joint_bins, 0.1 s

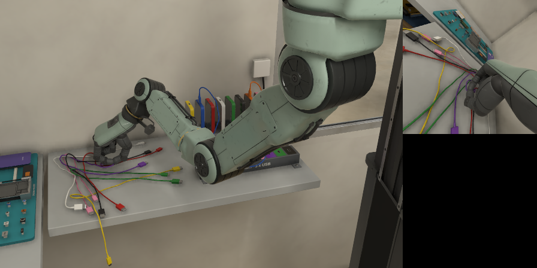R joints 59 38 67 30 -81 -69, 528 -530 878, 3 -17 -98, 99 15 0, 0, tips 22 48 130, 25 61 131, 9 54 76, -13 52 67. Torso joints 645. Camera 285 672 1612, -2 -88 -47, -100 2 -1

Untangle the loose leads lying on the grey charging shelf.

127 125 136 122 130 138 0 128 128 128 128 128 128 128 128 128 128 128 128 128
